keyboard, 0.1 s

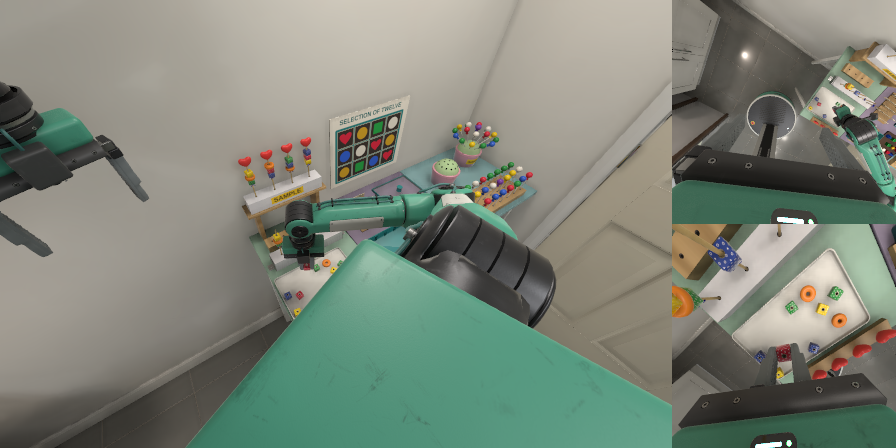R -88 665 415, 0 100 0, 100 0 5, 20. L -323 248 230, 0 100 0, 59 0 80, 110. Camera 775, 0 75 66, 100 0 0

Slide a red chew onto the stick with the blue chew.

R> a6 r16 w16 q4 x2
